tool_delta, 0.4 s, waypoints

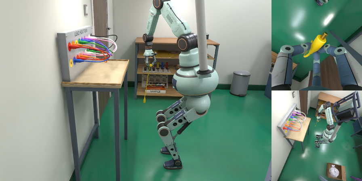R 133 471 1865, 8 100 -4, -99 8 -10, 12, tips 0 -23 144, 7 7 141, -8 4 141. Base. Camera 1245, 1 36 93, 100 -1 0

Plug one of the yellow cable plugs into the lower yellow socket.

R502498459500500500488t500526484i501483496m501487495 B500500500
